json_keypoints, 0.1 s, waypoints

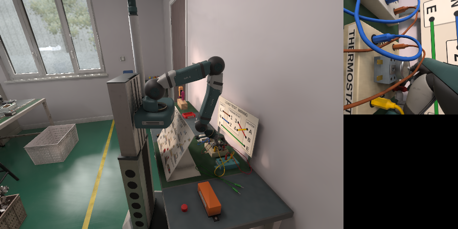R 474 65 841, 44 -39 -81, 65 76 0, 4, tips 16 32 106, 18 61 107, 6 42 68. Base. Camera 234 -839 1491, -10 91 -40, 100 9 -4
{"arm": {"points": [420.6, 111.5, 938.6, 465.9, 56.1, 841.4, 481.7, 74.5, 841.4], "thumb": [16.5, 32.3, 105.8], "index": [18.0, 60.8, 107.4], "middle": [6.2, 42.3, 68.0]}, "base": [0.0, 0.0, 0.000]}

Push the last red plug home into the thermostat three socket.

{"arm": {"points": [423.4, 111.2, 936.8, 464.5, 52.3, 839.3, 486.3, 77.1, 839.0], "thumb": [17.6, 26.2, 106.8], "index": [17.4, 67.5, 107.9], "middle": [6.1, 43.5, 73.9]}, "base": [0.1, 0.0, 0.000]}
